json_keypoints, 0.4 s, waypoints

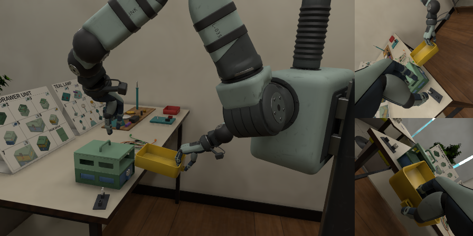R 444 -21 858, 26 15 -95, 74 60 30, 10, tips 12 24 105, 17 48 105, 3 46 105, -11 43 103. L 407 309 1094, -1 0 -100, -46 89 0, 19, tips 12 -17 104, 13 -61 105, 5 -37 63, -9 -34 55. Base. Camera -167 724 1323, 63 -73 -27, -75 -66 4
{"right": {"points": [412.3, -38.7, 972.4, 433.0, -29.7, 853.6, 455.1, -11.8, 862.6], "thumb": [12.4, 24.4, 104.6], "index": [16.7, 48.1, 105.1], "middle": [3.5, 45.6, 105.3], "ring": [-11.4, 43.2, 102.7]}, "left": {"points": [407.2, 308.9, 1213.7, 397.5, 326.5, 1093.8, 415.5, 291.6, 1093.6], "thumb": [12.3, -17.5, 104.2], "index": [12.7, -61.4, 105.4], "middle": [5.4, -37.1, 63.0], "ring": [-8.6, -34.1, 55.3]}, "base": [0.0, 0.0, 0.000]}

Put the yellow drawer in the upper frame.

{"right": {"points": [377.8, 21.9, 958.1, 410.4, 38.9, 843.5, 424.7, 50.7, 851.0], "thumb": [12.2, 43.7, 98.4], "index": [16.6, 37.3, 100.9], "middle": [3.6, 39.5, 102.5], "ring": [-10.6, 39.9, 101.2]}, "left": {"points": [407.3, 309.4, 1213.6, 397.5, 327.1, 1093.7, 415.5, 292.1, 1093.5], "thumb": [12.0, -16.7, 104.3], "index": [12.3, -61.5, 105.4], "middle": [5.4, -36.9, 63.3], "ring": [-8.7, -34.0, 54.9]}, "base": [0.2, 0.0, 0.000]}
